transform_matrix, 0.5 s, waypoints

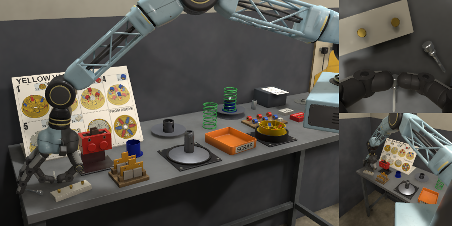R 817 482 12, 10 12 -99, 66 73 16, 4, tips 0 -15 156, 30 95 176, 0 12 159, -30 95 176. Camera 69 1185 568, 44 -84 -33, -89 -46 0
matrix: -0.744 0.660 0.103 0.817 0.668 0.734 0.122 0.482 0.005 0.160 -0.987 0.012; gripper: 0.004; thumb: 0.000 -0.015 0.156; index: 0.030 0.095 0.176; middle: 0.000 0.012 0.159; ring: -0.030 0.095 0.176

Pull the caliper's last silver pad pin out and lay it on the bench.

matrix: -0.745 0.659 0.107 0.817 0.667 0.734 0.125 0.482 0.004 0.165 -0.986 0.005; gripper: 0.007; thumb: 0.000 -0.017 0.156; middle: 0.000 0.013 0.159
